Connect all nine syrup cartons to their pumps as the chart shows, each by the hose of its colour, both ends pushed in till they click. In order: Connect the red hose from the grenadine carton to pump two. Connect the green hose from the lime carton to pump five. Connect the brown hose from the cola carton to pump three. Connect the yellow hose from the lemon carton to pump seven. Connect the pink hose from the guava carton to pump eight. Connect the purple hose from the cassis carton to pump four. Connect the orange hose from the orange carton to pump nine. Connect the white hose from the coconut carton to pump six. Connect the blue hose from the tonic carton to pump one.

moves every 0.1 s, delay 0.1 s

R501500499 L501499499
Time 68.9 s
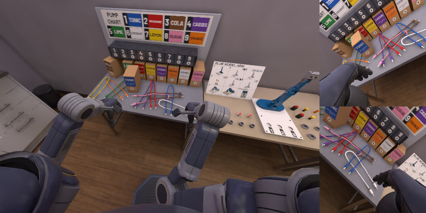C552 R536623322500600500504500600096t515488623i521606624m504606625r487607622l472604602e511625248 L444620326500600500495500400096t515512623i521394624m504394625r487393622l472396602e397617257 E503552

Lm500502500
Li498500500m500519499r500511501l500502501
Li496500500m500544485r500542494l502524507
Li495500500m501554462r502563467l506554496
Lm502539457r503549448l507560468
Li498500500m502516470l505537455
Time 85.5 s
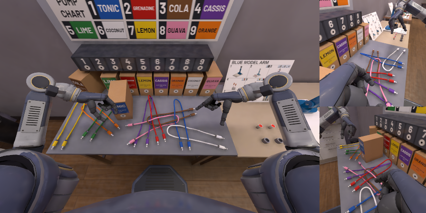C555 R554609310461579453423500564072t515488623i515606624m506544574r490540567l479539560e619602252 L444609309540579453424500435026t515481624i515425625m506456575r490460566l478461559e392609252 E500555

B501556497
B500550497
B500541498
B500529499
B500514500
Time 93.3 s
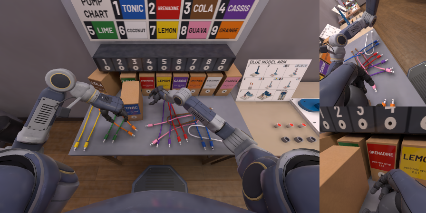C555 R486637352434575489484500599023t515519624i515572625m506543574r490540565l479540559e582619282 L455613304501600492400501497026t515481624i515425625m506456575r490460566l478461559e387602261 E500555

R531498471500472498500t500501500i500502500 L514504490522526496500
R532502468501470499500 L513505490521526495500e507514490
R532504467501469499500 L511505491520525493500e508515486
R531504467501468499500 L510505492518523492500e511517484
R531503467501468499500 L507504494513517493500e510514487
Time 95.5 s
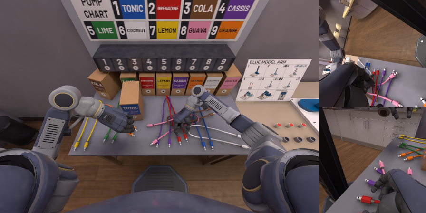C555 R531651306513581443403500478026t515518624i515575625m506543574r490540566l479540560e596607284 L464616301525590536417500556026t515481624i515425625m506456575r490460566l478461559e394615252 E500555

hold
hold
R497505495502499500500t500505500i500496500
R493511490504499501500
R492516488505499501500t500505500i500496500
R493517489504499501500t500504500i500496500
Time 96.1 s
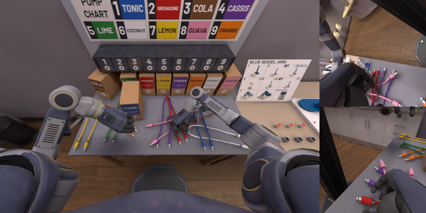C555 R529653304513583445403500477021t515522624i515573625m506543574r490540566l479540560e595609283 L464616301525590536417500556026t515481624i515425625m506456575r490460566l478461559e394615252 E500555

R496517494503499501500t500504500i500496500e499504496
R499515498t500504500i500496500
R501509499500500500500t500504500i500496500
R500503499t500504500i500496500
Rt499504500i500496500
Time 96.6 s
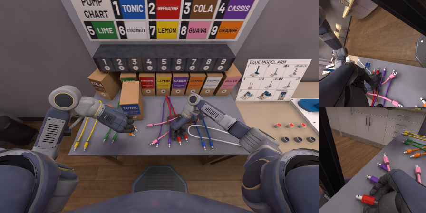C555 R527662302513585449403500475012t516528624i516567625m506543574r490540566l479540560e595612280 L464616301525590536417500556026t515481624i515425625m506456575r490460566l478461559e394615252 E500555

R500501499t499505500i500495500
Ri500495500
Rt498506500i500495500
Rt498501500
R500499499t499514496i502487496m500500499r500500498l500500499
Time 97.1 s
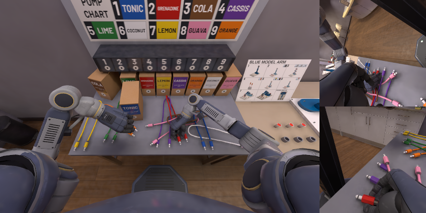C555 R527662302513585449403500475006t517531625i516561626m506543574r490540566l479540560e594612281 L464616301525590536417500556026t515481624i515425625m506456575r490460566l478461559e394615252 E500555

R500490499t501527489i504475489m500500497r500500497l500500497
R501478500500502500500t502532486i505471486r500500497l501500497
R501465506498511497500t501523491i502478491m500500497r500500497
R501456513495522494500t501517495i500483494m500500497r500500497l501501498e513488501
R501451519492530492500m500500497r500500497l501500498e515485500
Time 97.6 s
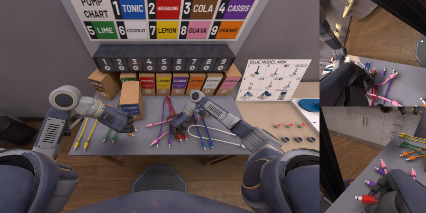C555 R527653303511584447402502482003t515534624i516560626m506543571r490540563l479540557e597610280 L464616301525590536417500556026t515481624i515425625m506456575r490460566l478461559e394615252 E500555

R502449521491533492500t502519494i503481493m500500497r500500497l500500498e515484499
R502448522490534493500t502517494i502483493m500500497r500500497l500500498e514484499
R502448521489535494500m500500497l500500498e514483499
R502448521488535496500t503519494i503481493m500500497r500501498l500501498e514482499
R502449521487534498500t503522492i504478491m500500497r500501498l500501498e513481499
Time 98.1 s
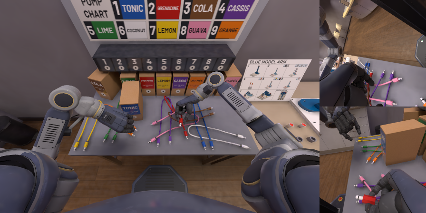C555 R527624315485574434410517541003t514534624i515560626m506544566r490540559l479540553e605601280 L464616301525590536417500556026t515481624i515425625m506456575r490460566l478461559e394614252 E500555

R502449520487533500500t504525490i505475489m500501498e512481499
R502448519487533501500t504528488i505472487r500501499l500501499e512480498
R502448518487531503500t504530486i506469485m500501499e512480498
R502448516487527505500t505533485i507466483r499501499e510479500
R502447511485519508500r499501499e505481505
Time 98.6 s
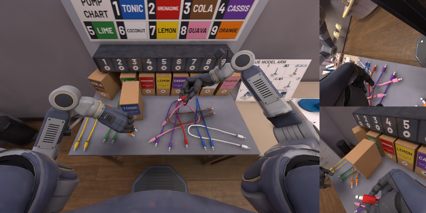C555 R526595326444558441449533580003t514535624i516561626m506545563r490541557l478542551e612590279 L464616301525590536417500556026t515481624i515425625m506456575r490460566l478461559e394615252 E500555

R501446507484511511500r500502499e500483510
R500447505485505514500e497487512 L500500499
R501447504486503515500e496488512 L503501499501500499500
R501446503487502515500e495488513 L515505498507500496500
R500446503487501515500e494489513 L526509497512500492500
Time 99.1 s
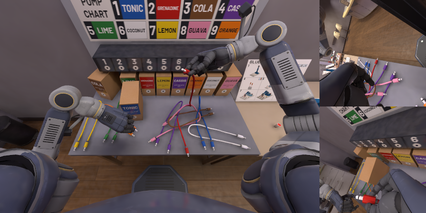C555 R526565331423527442458546578003t514535624i515560626m506545563r490543556l478542551e613581283 L465616301526589537417500556026t515481624i515425625m506456575r490460566l478461559e395615252 E500555

R500446503488500515500e492489515 L524507498511500492500
R500446504490499516500e491490515 L516504499507500495500
R499446504492498516500e490491515 L507502499
R498446504492498516500
R498446504493497517500e481498521
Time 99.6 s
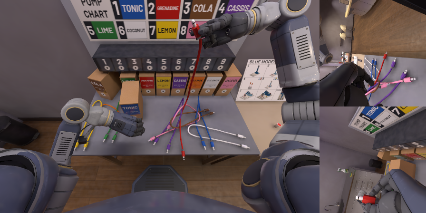C555 R526534334421492439443547568003t514535624i515560626m506545563r490543556l478542551e608575291 L475619301534580549417500556026t515481624i515425625m506456575r490460566l478461559e404624245 E500555

R498446503495497516500e476499524
R498447502497498512500e478490522
R499448500499499507500e479482520
R500449499e481474517
R499450498e485464512
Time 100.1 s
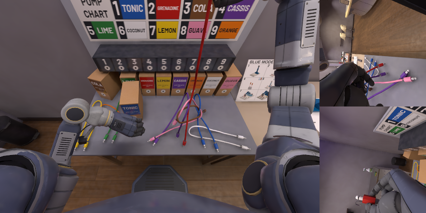C555 R526504336428469438430537561003t514535624i515560626m506545563r490543556l478542551e598570302 L475619301534580549417500556026t515481624i515425625m506456575r490460566l478461559e404624244 E500555

R499451498t507533485e488460507
R500451497e488457504
R500453497e483460504
R499459495e480468504
R499477491e492485500 L500500499
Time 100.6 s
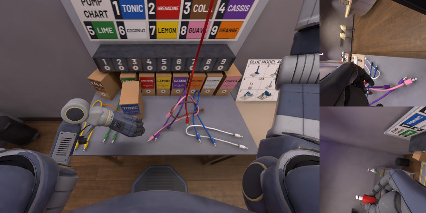C555 R526475335429469437430537561003t515535624i515560626m506545563r490543556l478542551e587544306 L475619301534580549417500556026t515481624i515425625m506456575r490460566l478461559e404624244 E500555

R499495486e504504498
R501504483e510514497 L501499499501500500500
R502506481e511514497
R501507481e510514497
R499507481e509513497
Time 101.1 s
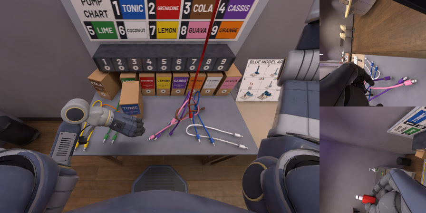C555 R526473329428468438430537561003t515535624i515560626m506545563r490543556l478542551e591548305 L475619301534580550417500556026t515481624i515425625m506456575r490460566l478461559e404624244 E500555

R499507481e508512497
R500507481e508513496
R500507481e508511496
R500507482
R500507481
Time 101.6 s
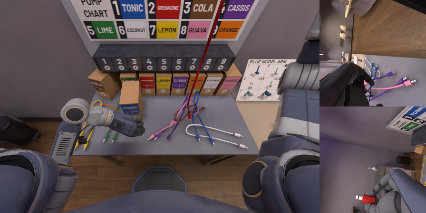C555 R526477319428468438430537561003t515535624i515560626m506545563r490543556l478542551e596555303 L475619301534580550417500556026t515481624i515425625m506456575r490460566l478461559e404624244 E500555

R500507481
R499506482
R499508482
R500515484
R500523488
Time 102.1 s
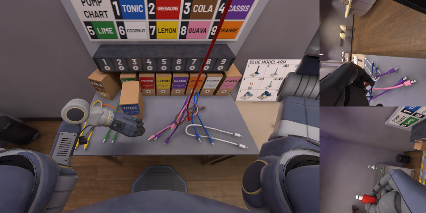C555 R526482310428468438430537561003t515535624i515560626m506545563r490543556l478542551e600561301 L475619301534580550417500556026t515481624i515425625m506456575r490460566l478461559e404624244 E500555

R500532494500499500500e505531493
R500538498e505533491
R500534498e502531492
R500526498
R499519498
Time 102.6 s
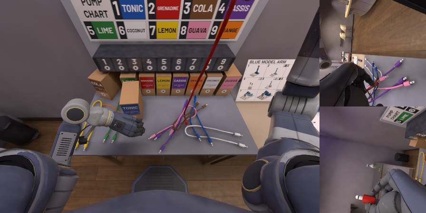C555 R526499307429468437430537561003t515535624i515560626m506545563r490543556l478542551e602577297 L475619301534580550417500556026t515481624i515425625m506456575r490460566l478461559e404624244 E500555

R499514499
R499507499
hold
hold
hold
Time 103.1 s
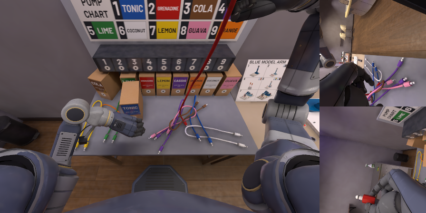C555 R526505307429468437430537561003t515534624i515560626m506545563r490543556l478542551e602583295 L475619301534580550417500556026t515481624i515425625m506456575r490460566l478461559e404624244 E500555

hold
R500500498
hold
R500499498
hold
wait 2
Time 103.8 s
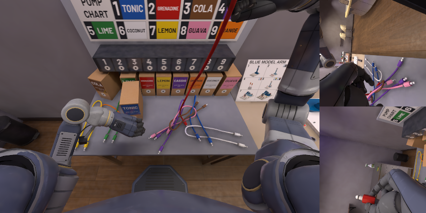C555 R526505307429468437430537561003t515534624i515560626m506545563r490543556l478542551e602583295 L475619301534580550417500556026t515481624i515425625m506456575r490460566l478461559e404624244 E500555

Re495502504
Re482509513
Re471512519
Re468511519
Re467508518
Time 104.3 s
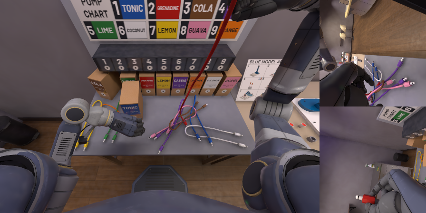C555 R526505307429468437430537561003t515534624i515560626m506545563r490543556l478542551e595586300 L475619301534580550417500556026t515481624i515425625m506456575r490460566l478461559e404624245 E500555

Re466506517
Re465503516
Re464501515
R500499501500501500500e472499511
R502497506500503500500e488498505
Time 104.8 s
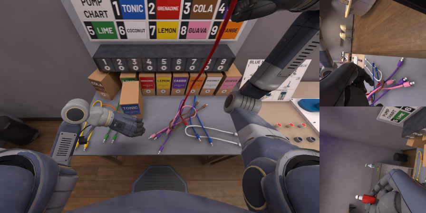C555 R526505307429468438430537561003t515534624i516560626m506545563r490543556l478542551e574588310 L475619301534580550417500556026t515481624i515425625m506456575r490460566l478461559e405624244 E500555

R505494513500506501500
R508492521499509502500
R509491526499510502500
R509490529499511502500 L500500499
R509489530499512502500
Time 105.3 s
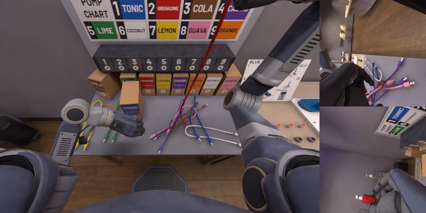C555 R529502319422466448438536570003t515534624i515560626m506545563r490543556l478542551e575586310 L475619301534580550417500556026t515481624i515425625m506456575r490460566l478461559e404624244 E500555

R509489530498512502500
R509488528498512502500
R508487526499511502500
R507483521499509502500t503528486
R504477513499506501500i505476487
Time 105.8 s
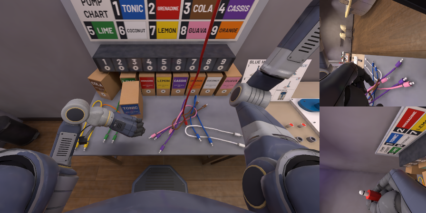C555 R534495336414462467453536580000t516542622i517551623m506545563r490543556l478542551e579581310 L475620301534580550417500556026t515481624i515425625m506456575r490460566l478461559e404624244 E500555

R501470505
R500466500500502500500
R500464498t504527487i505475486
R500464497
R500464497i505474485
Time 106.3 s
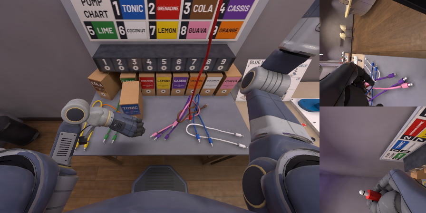C555 R534478339412461471457537582000t515543622i517551624m506545563r490543556l478542551e580565312 L475620301534580550417500556026t515481624i515425625m506456575r490460566l478461559e405624244 E500555

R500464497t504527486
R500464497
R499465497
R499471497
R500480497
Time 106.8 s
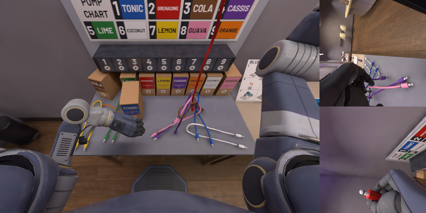C555 R534459338412461471456537582000t514543622i517551624m506545563r490543556l478542551e580546310 L475620301534580550417500556026t515481624i515425625m506456575r490460566l478461559e405624244 E500555

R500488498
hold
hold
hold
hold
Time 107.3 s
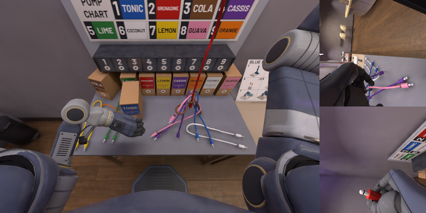C555 R534455338413461471457537582000t514543622i517551624m506545563r490543556l478542551e579540309 L475620301534580550417500556026t515481624i515425625m506456575r490460566l478461559e404624244 E500555

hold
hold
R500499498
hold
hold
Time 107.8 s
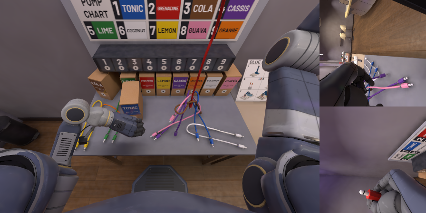C555 R534455338413461471457537582000t514543622i517551624m506545563r490543556l478542551e579540309 L475620301534580550417500556026t515481624i515425625m506456575r490460566l478461559e405624244 E500555

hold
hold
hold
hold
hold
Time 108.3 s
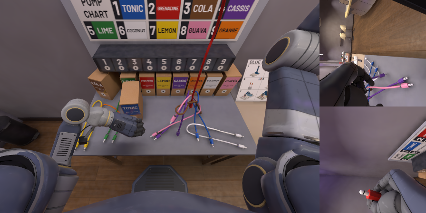C555 R534455338413461471457537582000t514543622i517551624m506545563r490543556l478542551e579540309 L475620301534580550417500556026t515481624i515425625m506456575r490460566l478461559e405624244 E500555

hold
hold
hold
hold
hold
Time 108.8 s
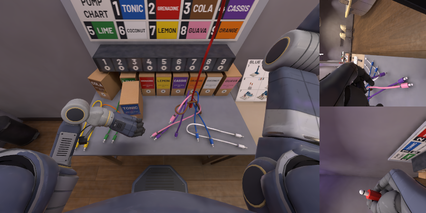C555 R534455338413461471457537582000t514543622i517551624m506545563r490543556l478542551e579540309 L475620301534580550417500556026t515481624i515425625m506456575r490460566l478461559e405624244 E500555

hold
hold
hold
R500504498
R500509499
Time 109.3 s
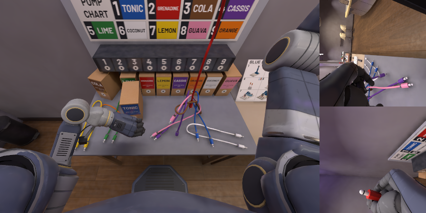C555 R534456338413461471457537582000t514543622i517551624m506545563r490543556l478542551e580541309 L475620301534580550417500556026t515481624i515425625m506456575r490460566l478461559e405624244 E500555

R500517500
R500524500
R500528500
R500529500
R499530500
